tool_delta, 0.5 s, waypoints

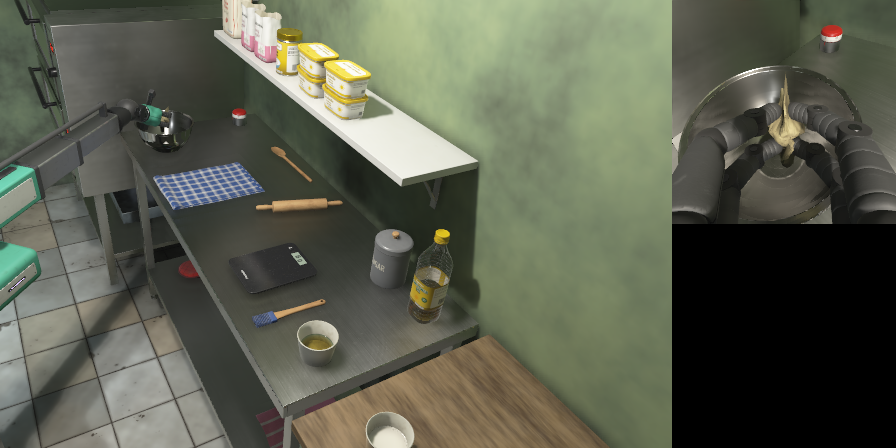R -568 895 1928, 21 48 85, 96 7 -27, 3, tips 19 -9 146, 18 10 147, -18 10 146, -18 -9 146. Camera 1039, 5 56 83, 100 -9 0

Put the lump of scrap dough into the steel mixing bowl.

R445479563501453489498t500504498i500493497m500493498r500506498
